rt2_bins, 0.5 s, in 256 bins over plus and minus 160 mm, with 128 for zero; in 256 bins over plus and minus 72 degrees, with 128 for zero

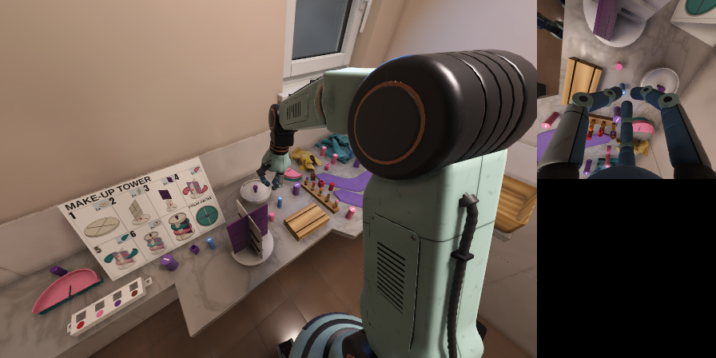R 489 68 218, 2 12 -99, 98 21 5, 15, tips 0 -16 147, 13 8 146, -13 8 147. Base. Head -14 44. Camera 48 190 685, 70 -17 -70, -24 -97 0

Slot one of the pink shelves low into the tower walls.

0 205 66 97 135 121 97 228 128 128 128 128 128 128 127 128 128 128 128 128 128 128
